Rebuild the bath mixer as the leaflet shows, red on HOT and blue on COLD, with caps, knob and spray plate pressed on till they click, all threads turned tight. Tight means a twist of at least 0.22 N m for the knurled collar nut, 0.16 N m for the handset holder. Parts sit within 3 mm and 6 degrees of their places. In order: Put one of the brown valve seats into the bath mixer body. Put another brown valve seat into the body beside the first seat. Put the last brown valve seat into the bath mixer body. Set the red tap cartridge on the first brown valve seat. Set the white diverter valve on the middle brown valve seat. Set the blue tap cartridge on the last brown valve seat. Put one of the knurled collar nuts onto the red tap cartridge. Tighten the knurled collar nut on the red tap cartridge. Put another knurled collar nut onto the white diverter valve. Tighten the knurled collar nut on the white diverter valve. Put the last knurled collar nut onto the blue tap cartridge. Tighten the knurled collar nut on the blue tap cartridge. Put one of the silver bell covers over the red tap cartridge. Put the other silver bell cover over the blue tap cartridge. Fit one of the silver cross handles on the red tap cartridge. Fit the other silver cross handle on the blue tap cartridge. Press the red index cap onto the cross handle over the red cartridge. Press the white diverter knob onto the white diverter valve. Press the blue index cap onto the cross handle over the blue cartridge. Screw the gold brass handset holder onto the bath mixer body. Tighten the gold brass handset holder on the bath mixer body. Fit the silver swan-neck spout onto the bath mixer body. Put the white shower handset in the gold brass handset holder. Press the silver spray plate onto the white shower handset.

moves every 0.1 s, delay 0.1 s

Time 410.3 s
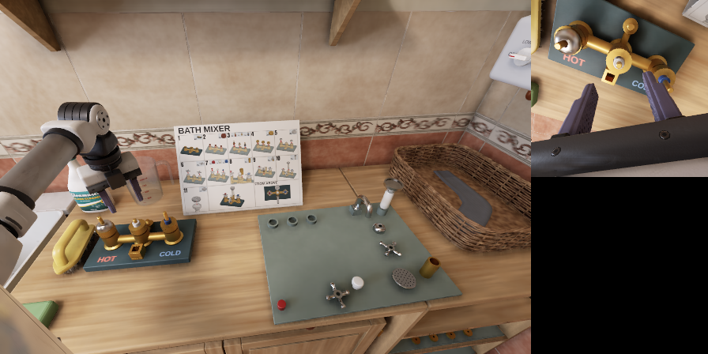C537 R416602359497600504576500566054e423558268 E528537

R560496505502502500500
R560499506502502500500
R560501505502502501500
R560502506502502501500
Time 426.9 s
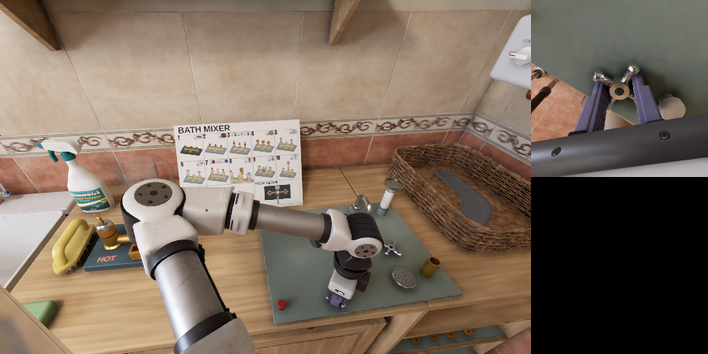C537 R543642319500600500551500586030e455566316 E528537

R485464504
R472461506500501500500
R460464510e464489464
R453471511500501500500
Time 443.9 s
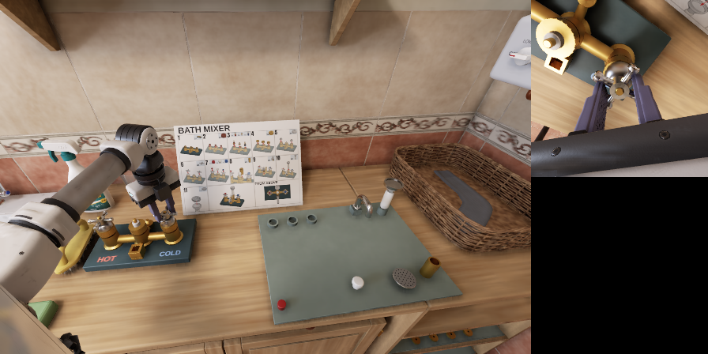C537 R431617361500600500563500578030e422567272 E528537

hold
R500500500500500500510
hold
hold
hold
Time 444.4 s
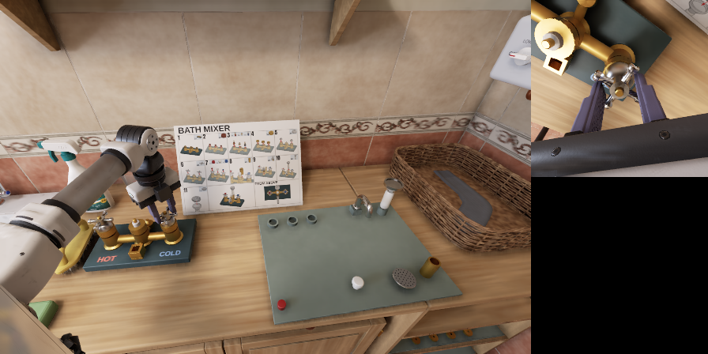C537 R431617361500600500563500578040e422567272 E528537

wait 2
R503490498
R508481495500500500497
R522479486
R537487478
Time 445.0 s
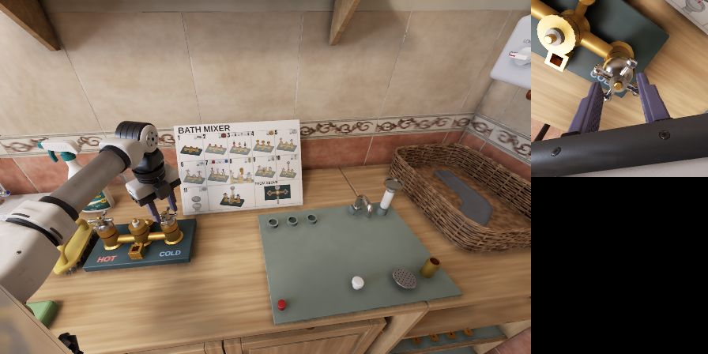C537 R433612360500600500563500578039e422564270 E528537

R546497472
R549505471
R549510470
R549512470
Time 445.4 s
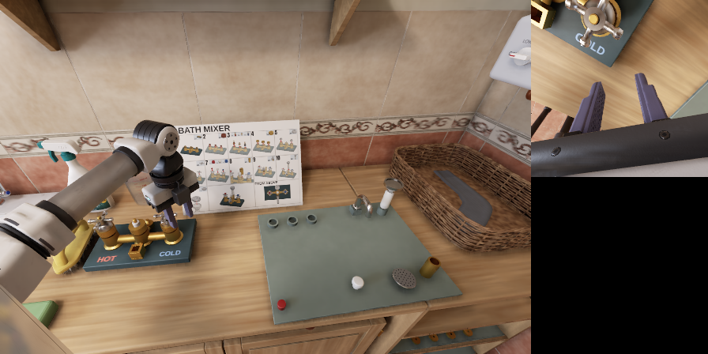C537 R451612349499600500563500578037e421563264 E528537

R549512470500500499500
R549512471
R549512471
R550512471
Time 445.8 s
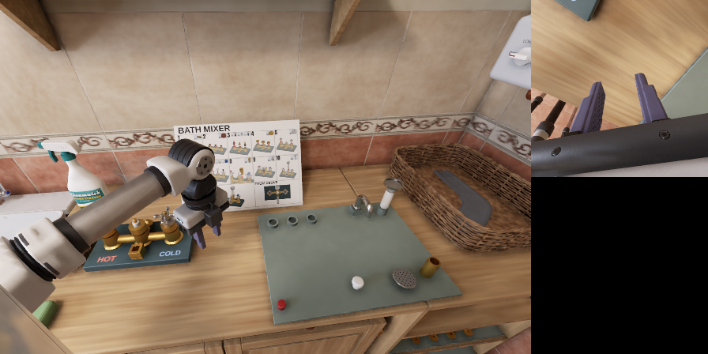C537 R470616337499600500563500578037e420563262 E528537

R550512471
R549512470
R548514471
R547516471
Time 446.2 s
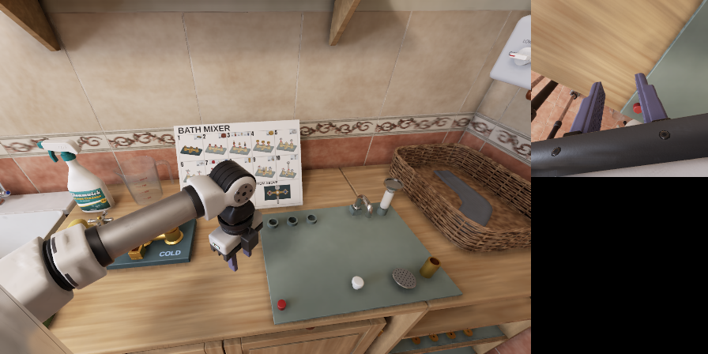C537 R492622324499600500563500578037e422563267 E528537

R545520473
R540524476
R528525483
R516523490
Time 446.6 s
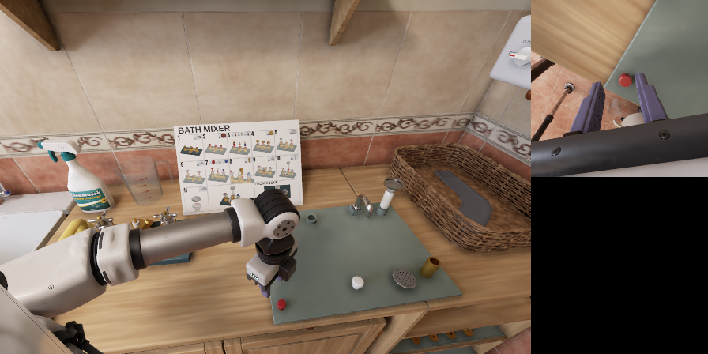C537 R506630315499600500563500578037e425564278 E528537

R506514496
hold
hold
hold
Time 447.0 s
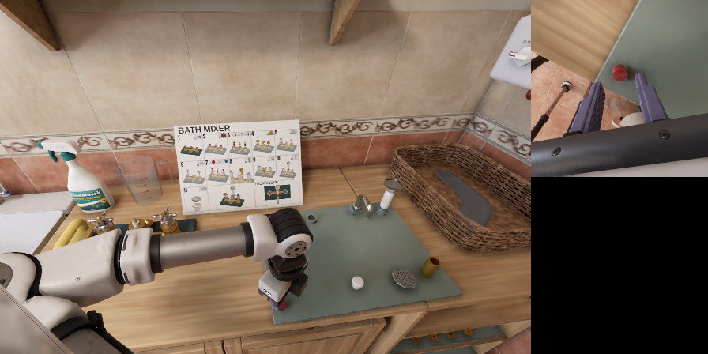C537 R509635314500600500563500578037e426566280 E528537

R500511501
R501521501
R501524500
R500519500
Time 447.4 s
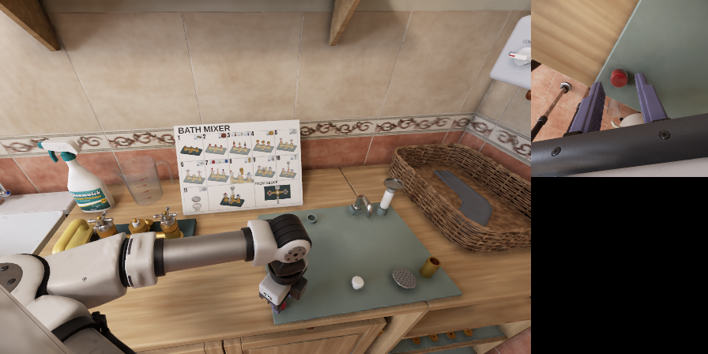C537 R509642314500600500563500578037e426569281 E528537

R499511500
hold
R500500500
R500500500500500500463
R500500500
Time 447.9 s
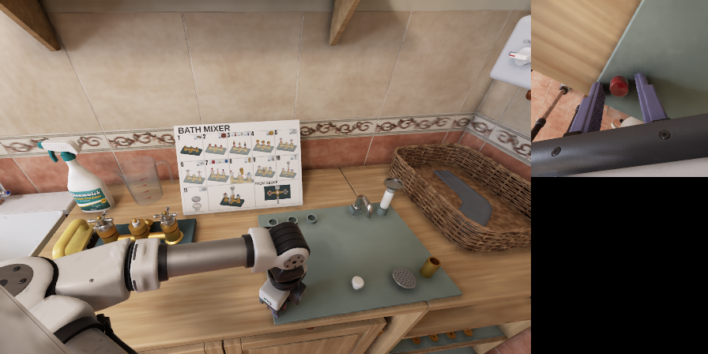C537 R509644314500600500563500578037e426570282 E528537

hold
hold
hold
hold
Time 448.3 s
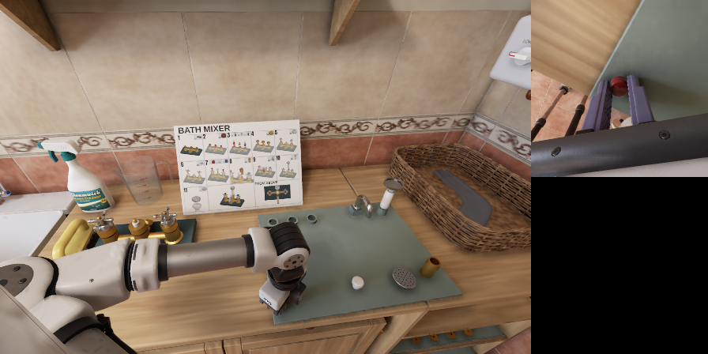C537 R509644314500600500563500578020e426570282 E528537

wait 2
Re500507500
Re497517498
Re498526498
Re498527499
R500493500e498518498
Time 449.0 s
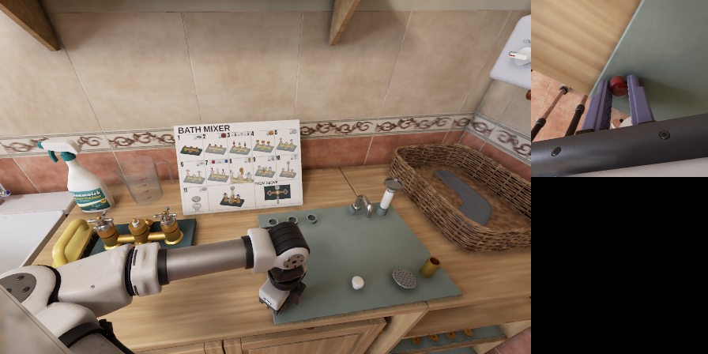C537 R509643314500600500563500578020e425578281 E528537

R499481500
R491469503
R480459507
R468458512
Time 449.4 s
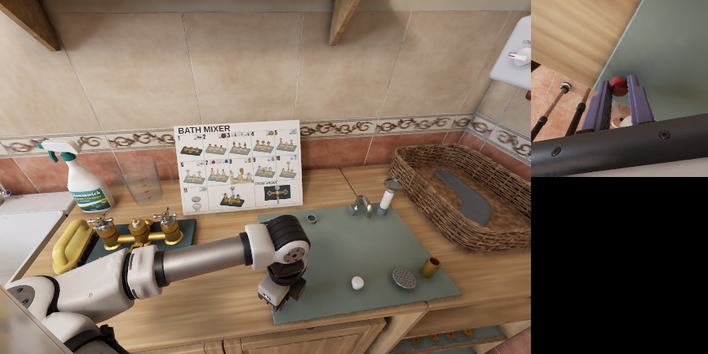C537 R507635315500600500563500578020e423576277 E528537

R459463514
R452471517
R448477518e491499465
R446482519
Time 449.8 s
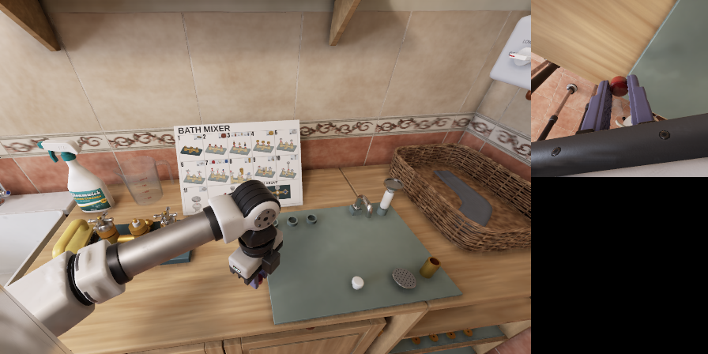C537 R490621320500600500563500578020e419572263 E528537

R445486519
R445488520e497493478
R444490520e498504486
R444492520e498521494
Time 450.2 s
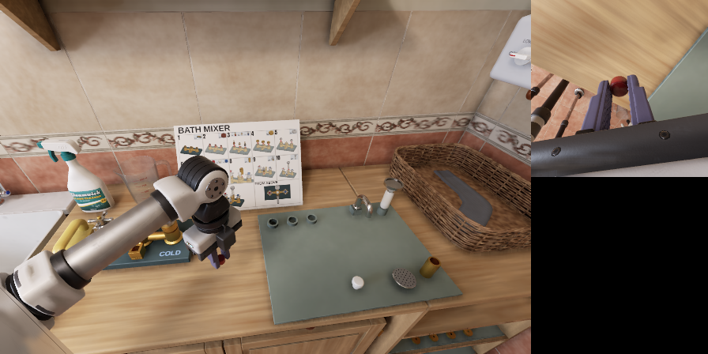C537 R466615329501600500563500578020e418572254 E528537

R444495519e499522499
R444495520
R444494520
R444495519e501483501
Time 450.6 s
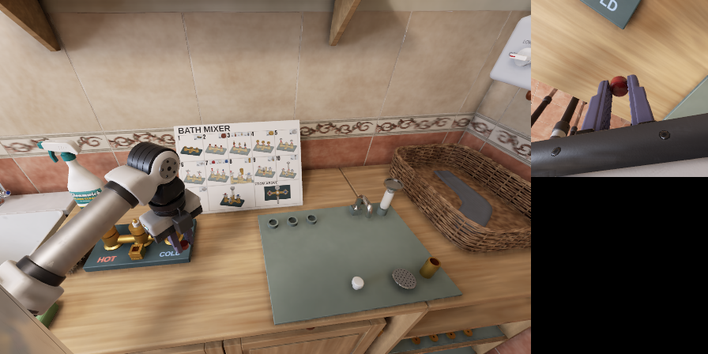C537 R446613336501600500563500578020e418577253 E528537

R445495520e502469500
R444494520e504466506
R444493521
R444495520
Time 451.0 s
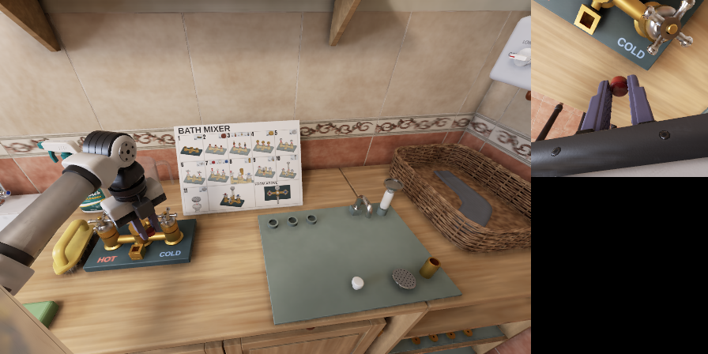C537 R424610344501600499563500578020e419567256 E528537

R444495521
R444495520
R445495520
R453498518500500502500
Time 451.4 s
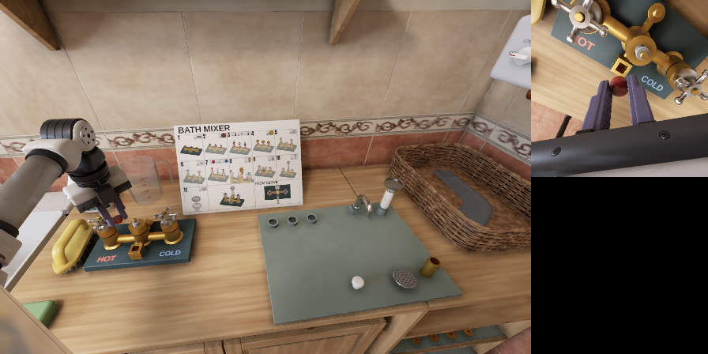C537 R399607352502600500563499578020e421565266 E528537

R465502514
R479504509
R491503504
hold
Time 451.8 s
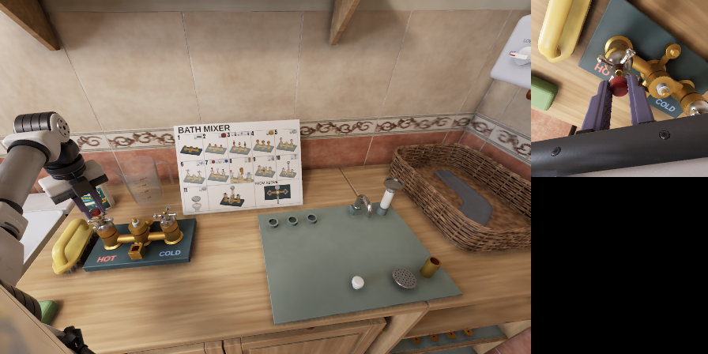C537 R389608356500600500563500578020e423565274 E528537

hold
hold
R500501501
R500505501
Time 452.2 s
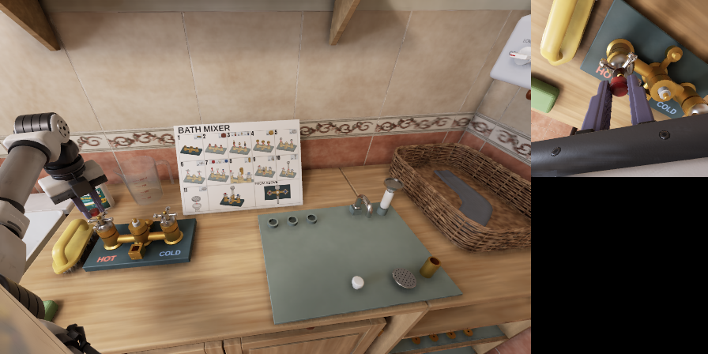C537 R389609356500600500563500578020e423565274 E528537

R501509502
R501510501
R500509501
R500508500
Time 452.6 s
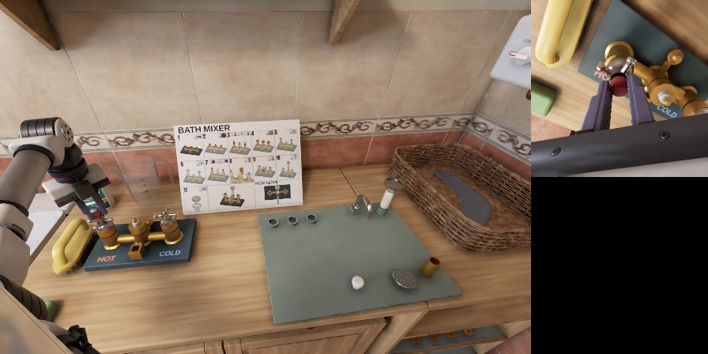C537 R389612357500600500563500578020e423567274 E528537

R500507500
R500507500
R500508500
R500509500
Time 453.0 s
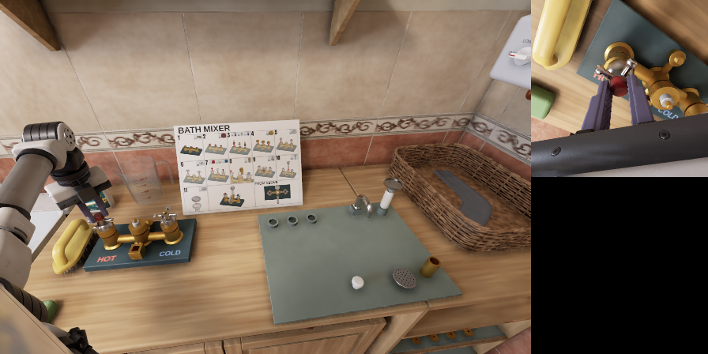C537 R389613357500600500563500578020e423568274 E528537

R500507500
R500503500
R500499500
R500498500
hold
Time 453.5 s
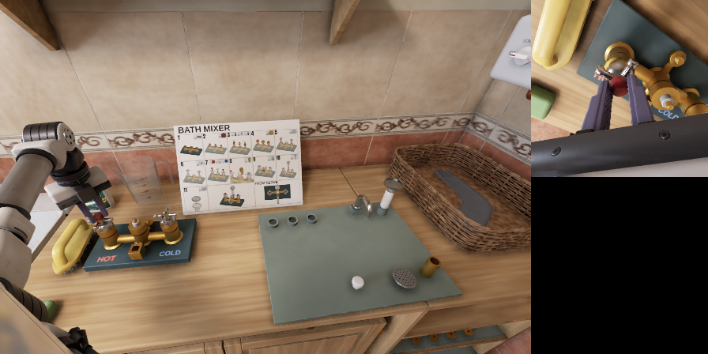C537 R389613357500600500563500578020e423568274 E528537

hold
R500499500
R500500500500500500510
hold
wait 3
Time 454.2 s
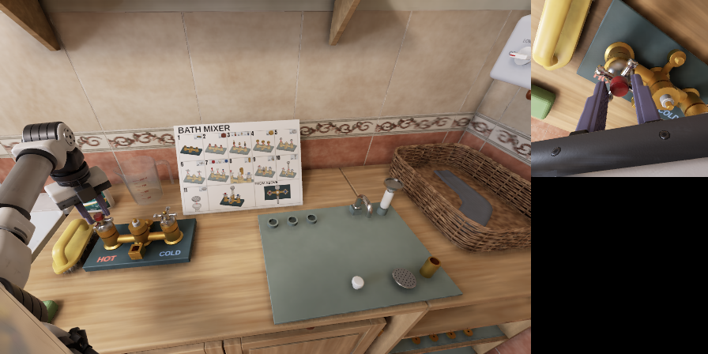C537 R389613357500600500563500578030e423568274 E528537

hold
R504489499
R510479498500500500514
R527477495
R544486492
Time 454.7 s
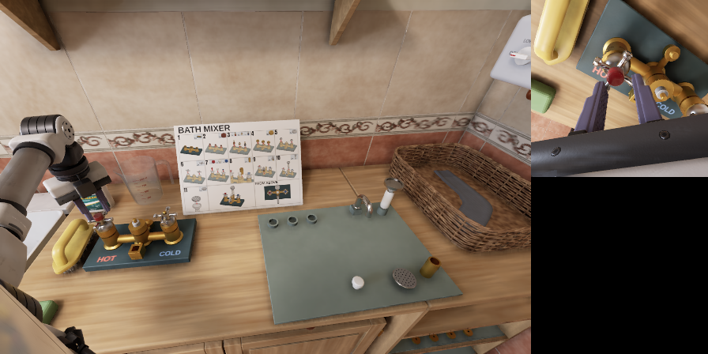C537 R394607356500600500563500578035e423565272 E528537

R556496491
R558503490
R559507490500500499500
R559509489
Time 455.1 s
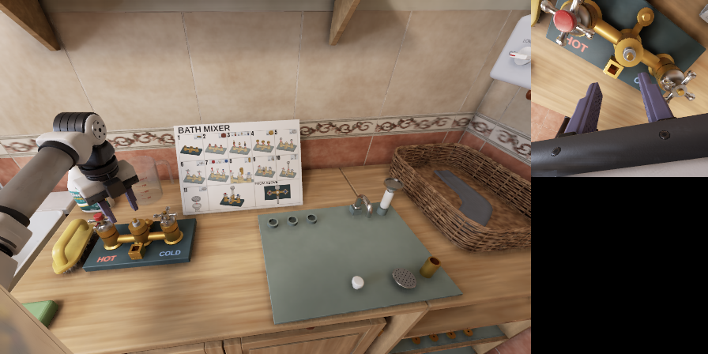C537 R416607352499600500563501578044e420564263 E528537

R559509490
R559509489
R559509490
R559509490
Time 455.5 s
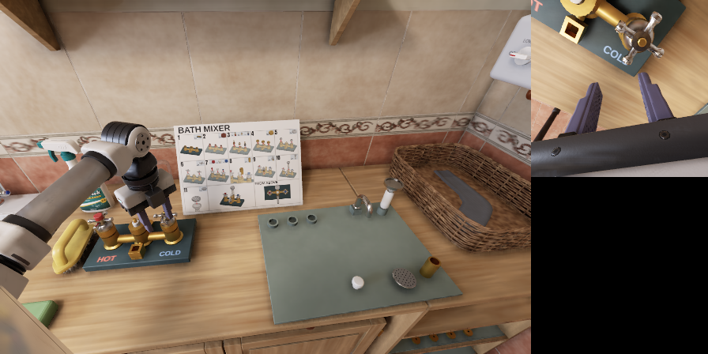C537 R439611348499600500563501578044e420565260 E528537

R560509490
R560509490
R559509490
R558509490500500499500
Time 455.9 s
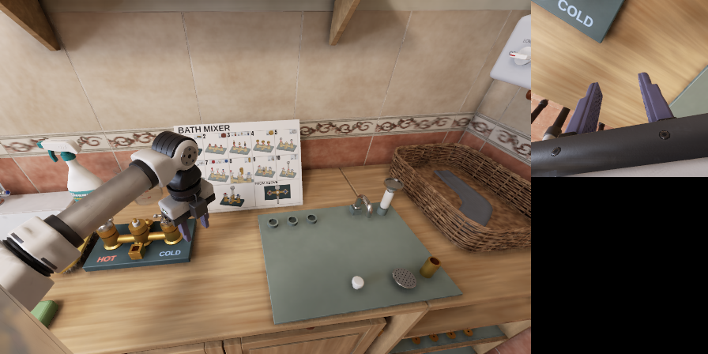C537 R463614343499600500563501578044e421565264 E528537

R559509489
R559509489
R559509490
R558509490e512503534
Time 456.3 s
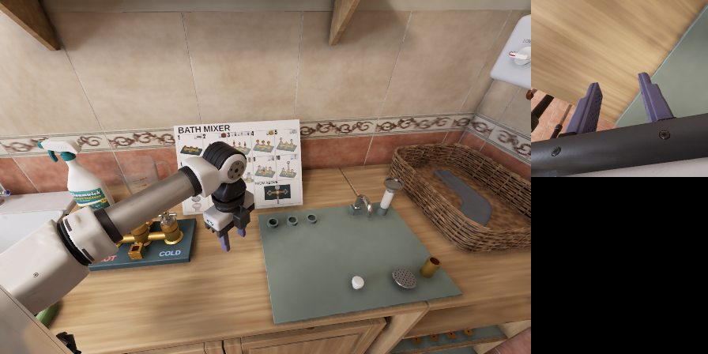C537 R486618339499600500563500578044e424565274 E528537

R558509490e514503536
R558509489e519500539
R558509489
R559508490
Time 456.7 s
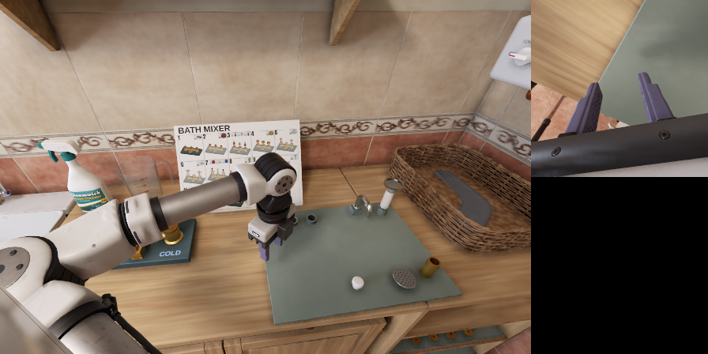C537 R512622334499600500563500578044e431565290 E528537

R558509490
R558509489
R558509489
R558508490
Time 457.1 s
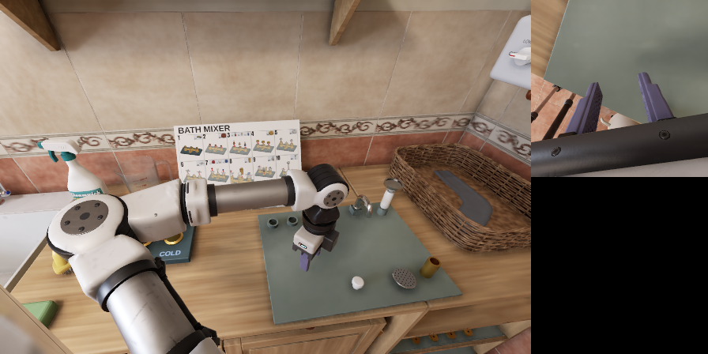C537 R532625331499600500563501578044e445563307 E528537

R558509490
R556509490
R544511492
R530511494
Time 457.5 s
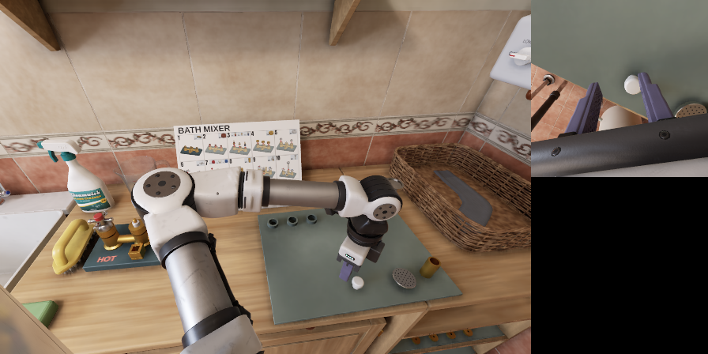C537 R553629327499600500563501578044e464564321 E528537

R515508497
hold
hold
hold
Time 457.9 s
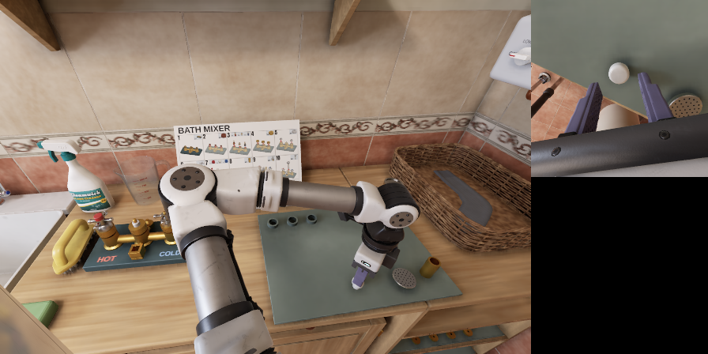C537 R557631326500600500563500578044e467565324 E528537

R500511500
R500522499
R500527499
R500522500
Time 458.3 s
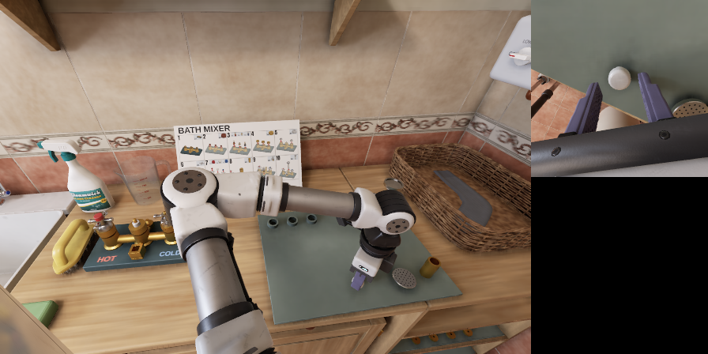C537 R557639326500600500563500578044e468568324 E528537

R500512500
hold
R500500500
R500500500500500500460
R500500500500500500460
R500500500500500500460
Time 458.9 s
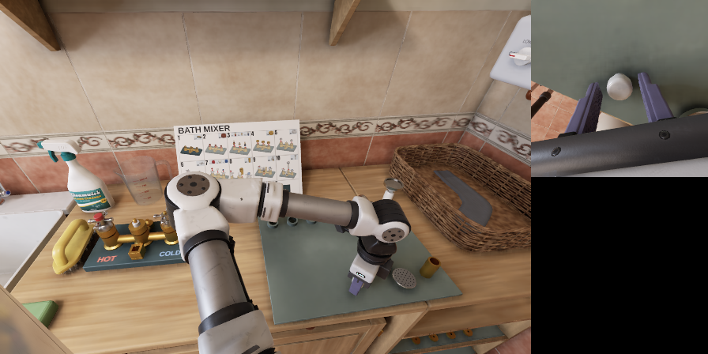C537 R557641326500600500563500578044e468569325 E528537

hold
R500500500500500500467
hold
hold
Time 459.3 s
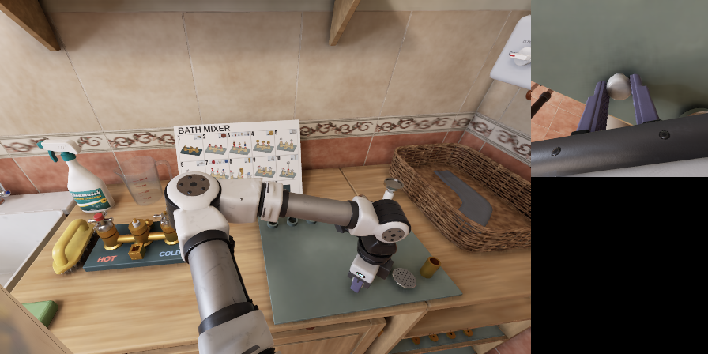C537 R557641326500600500563500578026e468569325 E528537

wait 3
R498489501
R493478502
R478470505
R463470508
R451475511
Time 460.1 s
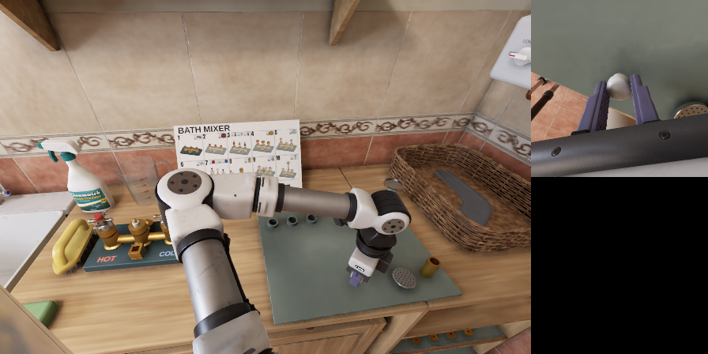C537 R552632327500600500563500578026e460564319 E528537

R446481512
R444487513e455501462
R444489513
R444490512
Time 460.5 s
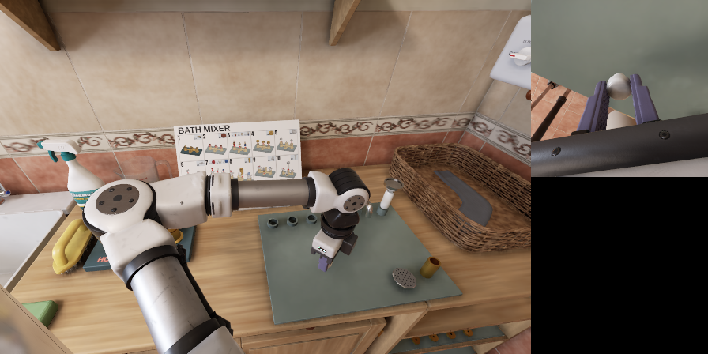C537 R528625333500600500563500578026e442563304 E528537

R443489512
R443489512
R443489513
R444490513
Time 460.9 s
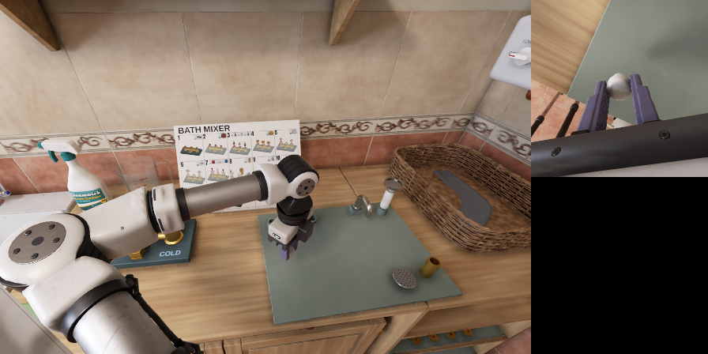C537 R508621337500600500563500578026e430564287 E528537

R444490513
R444490512
R443489512
R443489512
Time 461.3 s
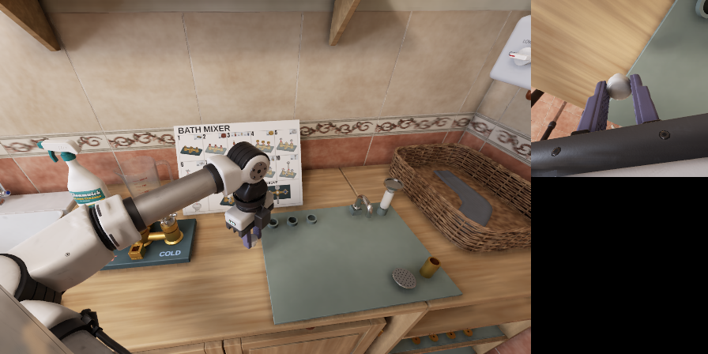C537 R483616342500600500563500578026e424565274 E528537

R443489513
R444490513
R444490513
R444489512
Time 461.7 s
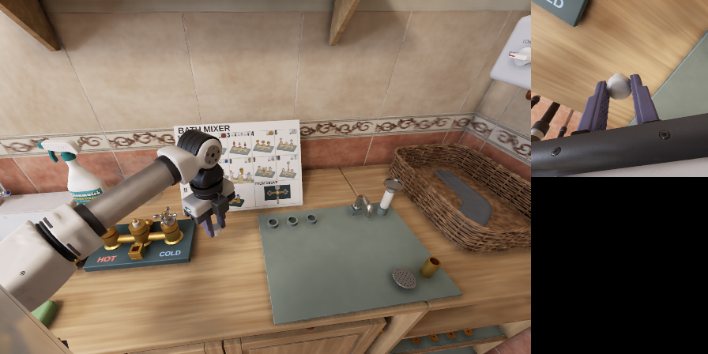C537 R463612347501600500563500578026e421565267 E528537

R443489512
R443489512
R444490512
R444491513
